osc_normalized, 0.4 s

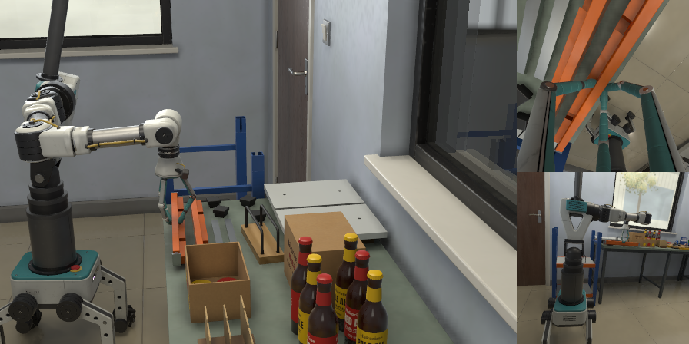R 531 -539 806, 0 0 -100, -99 -14 0, 9, tips 0 -19 198, 3 5 196, -5 5 196. Base. Camera 780 -2382 1620, 0 94 -34, 100 0 -1

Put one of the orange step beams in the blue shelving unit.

[-0.011, 0.055, 0.507, 0.000, 0.000, 0.000, 0.44, 0.000, 0.000, 0.000, 0.000, 0.000, 0.000, 0.000, 0.000, 0.000, 0.000, 0.000, 0.000]
